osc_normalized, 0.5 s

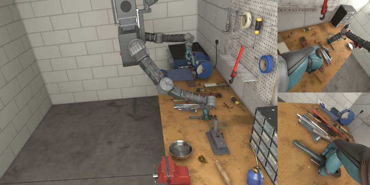R 509 -392 19, 1 -2 -100, 19 98 -1, 46, tips 15 16 124, 21 78 126, 4 78 126, -12 78 122. L 452 26 361, -79 -33 -51, -60 54 59, 0, tips 25 -84 87, 27 -144 97, 5 -40 64, -10 -37 59. Camera -38 -1742 1061, 3 88 -48, 99 -9 -11

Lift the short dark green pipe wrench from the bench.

[0.003, 0.001, -0.019, 0.000, 0.000, 0.000, 0.04, 0.000, 0.000, 0.000, 0.000, 0.000, 0.000, 0.000, 0.000, 0.000, 0.000, 0.000, 0.000, 0.000, 0.000, 0.000, 0.000, 0.000, 0.000, 1.00, 0.000, 0.000, 0.000, 0.000, 0.000, 0.000, 0.000, 0.000, 0.000, 0.000, 0.000, 0.000]
